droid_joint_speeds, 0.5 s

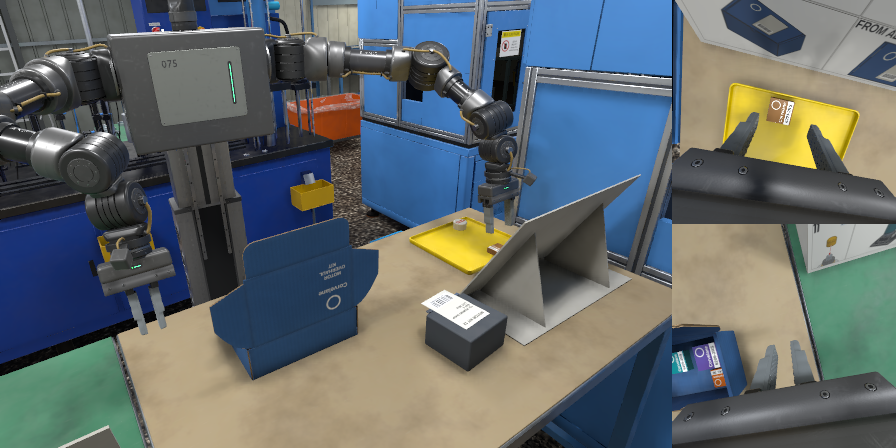R joints 87 33 -103 98 -67 -20 -31, 586 -230 163, 31 2 -95, 7 -100 0, 19. L joints 86 63 -123 61 -46 14 -78, 505 662 91, 17 1 -99, 10 -99 0, 67. Torso joints 834. Base. Camera 1286 -211 633, -81 39 -43, 45 89 -4

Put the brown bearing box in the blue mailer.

[0.00, 0.00, 0.00, 0.00, 0.00, 0.00, 0.00, 0.82, -0.07, -0.04, -0.01, -0.09, 0.06, 0.05, -0.01, 0.39, 0.000, 0.000, 0.000, 0.000]
